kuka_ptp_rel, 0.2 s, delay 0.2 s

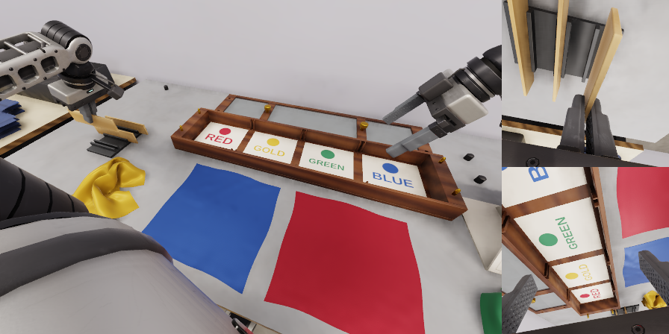R joints 97 14 -91 54 122 -80 -64, 551 -4 175, -11 48 -87, -97 -22 0, 110. L joints 101 104 -96 89 62 -93 87, 247 697 118, -11 41 -91, -97 -25 0, 4. Torso joints 327. Base. Head 35 46. Camera 106 46 421, 57 40 -72, 57 -82 0

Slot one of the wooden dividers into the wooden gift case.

R: PTP_REL {A1 0.01, A2 0.05, A3 0.00, A4 0.09, A5 0.00, A6 0.02, A7 0.03}
L: PTP_REL {A1 -0.59, A2 -0.66, A3 0.46, A4 4.85, A5 0.64, A6 0.63, A7 -1.45}
L: GRIP(0.0)
